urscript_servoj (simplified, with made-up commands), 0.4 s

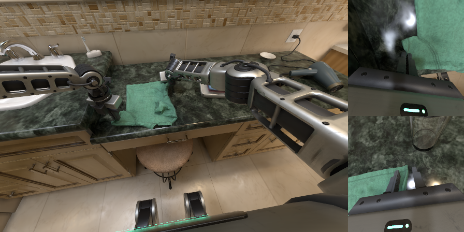R joints 79 3 -103 36 -117 39 48, 723 -63 21, 68 7 -73, 10 -100 0, 33. L joints 95 40 -113 93 -89 67 33, 485 194 20, 6 -2 -100, -35 -94 0, 3. Torso joints 316. Base. Head -8 50. Camera 116 -11 429, 64 -9 -77, -14 -99 0
right: servoj([1.3855, 0.0465, -1.8027, 0.6362, -2.0417, 0.6721, 0.8299])
right: rq_move(179)
left: servoj([1.6582, 0.6982, -1.9787, 1.6279, -1.5602, 1.1606, 0.5680])
left: rq_move(247)
set_torso([0.316])
set_base([0.000, 0.000, 0.0000])
set_head([-0.1392, 0.8730])

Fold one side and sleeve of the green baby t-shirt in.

right: servoj([1.3767, 0.0398, -1.8019, 0.6208, -2.0399, 0.6637, 0.8231])
left: servoj([1.6580, 0.6975, -1.9789, 1.6271, -1.5603, 1.1610, 0.5673])
left: rq_move(252)
set_base([0.000, 0.000, -0.0002])
set_head([-0.1403, 0.8752])
